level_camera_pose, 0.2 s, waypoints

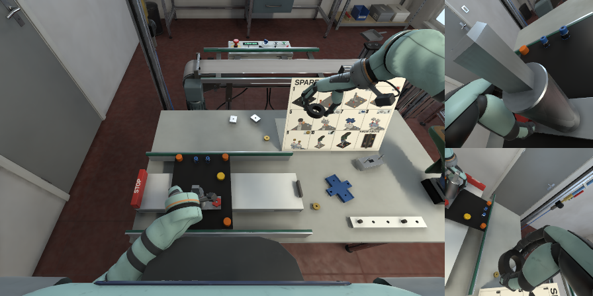R 250 376 384, 0 100 0, -87 0 50, 38, tips 13 13 104, 18 63 105, 3 64 105. L -129 628 218, 7 100 0, 64 -5 -76, 28, tips 13 -19 105, 20 -60 106, 6 -60 105. Base. Head 0 54. Camera 717, 0 82 57, 100 0 0
R563594346500600500413500550038t500500500i500500500m500500500 L468657304507600500564495424028t500500500i500500500m500500500 B500500500 E500500

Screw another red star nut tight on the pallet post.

R562594346500600500414500550024t501517497i499490498m501494498 L467657304507600500554497416011t501491498i500506499m500504499
